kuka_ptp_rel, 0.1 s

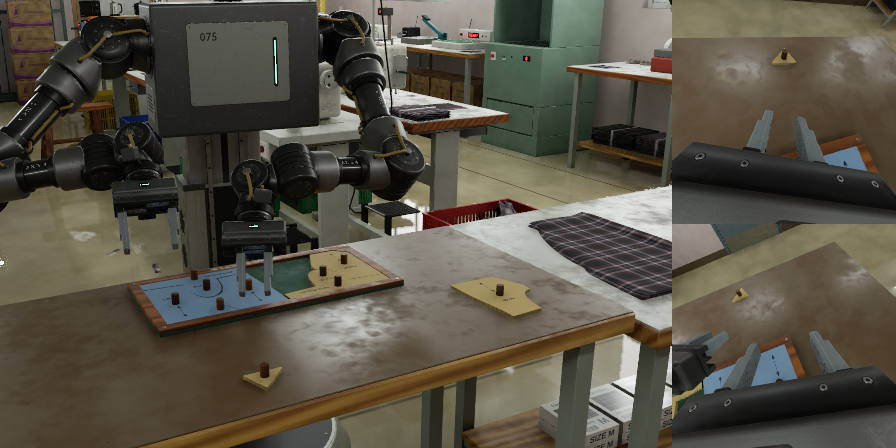R joints 29 49 -62 144 6 -95 -111, 456 -248 141, 76 -6 -65, -8 -100 0, 70. L joints 51 3 -76 94 -38 -78 -77, 550 -93 72, 71 -21 -67, -29 -96 0, 32. Torso joints 755. Camera 1723 -382 563, -89 33 -30, 35 94 -1

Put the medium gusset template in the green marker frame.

R: PTP_REL {A1 -0.10, A2 0.06, A3 -0.01, A4 -0.17, A5 -0.58, A6 0.26, A7 0.60}
L: PTP_REL {A1 2.48, A2 -0.31, A3 -2.06, A4 -4.34, A5 2.92, A6 5.20, A7 -2.59}
SET_torso({t1 1.6})
